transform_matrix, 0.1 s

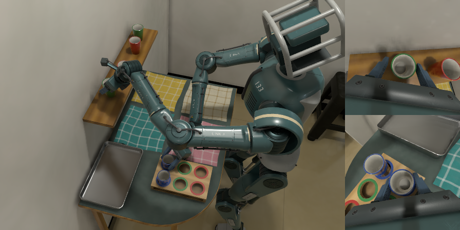R 420 183 824, 45 46 -77, 72 -70 0, 55. L 703 73 1136, 61 -19 -76, -30 -96 1, 73. Base. Camera 239 876 2064, 14 -61 -78, -97 -26 2
right matrix: 0.534 0.716 0.449 0.420 0.552 -0.698 0.456 0.183 0.640 0.005 -0.768 0.824; gripper: 0.055
left matrix: 0.732 -0.296 0.614 0.703 -0.223 -0.955 -0.194 0.073 0.644 0.005 -0.765 1.136; gripper: 0.073
base: 0.000 0.000 0.000

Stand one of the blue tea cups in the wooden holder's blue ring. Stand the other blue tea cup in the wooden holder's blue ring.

right matrix: 0.537 0.716 0.447 0.419 0.553 -0.699 0.454 0.182 0.637 0.004 -0.770 0.821; gripper: 0.051
left matrix: 0.731 -0.297 0.614 0.705 -0.224 -0.955 -0.194 0.073 0.644 0.004 -0.765 1.132
